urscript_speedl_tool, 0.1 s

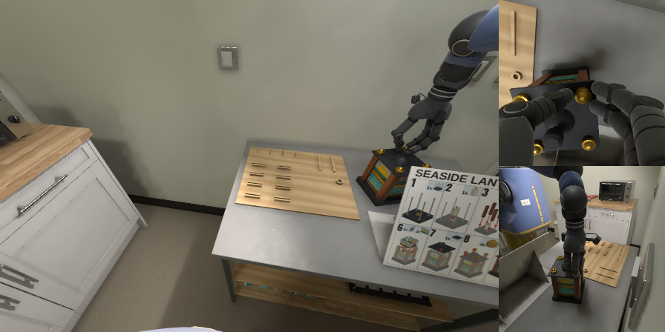R 566 423 567, 0 100 -1, 100 0 -3, 24, tips 0 -24 176, 15 23 178, -15 23 178. Base. Camera 611, 0 68 74, 100 1 0

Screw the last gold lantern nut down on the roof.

speedl(in_tool([0.000, 0.000, 0.000, 0.00, 0.00, 0.00]), a=5)
rq_move(218)
set_thumb([0.000, 0.016, 0.002])
set_index([0.000, -0.016, 0.004])
set_middle([0.000, -0.021, 0.000])
set_base([0.000, 0.000, 0.00])
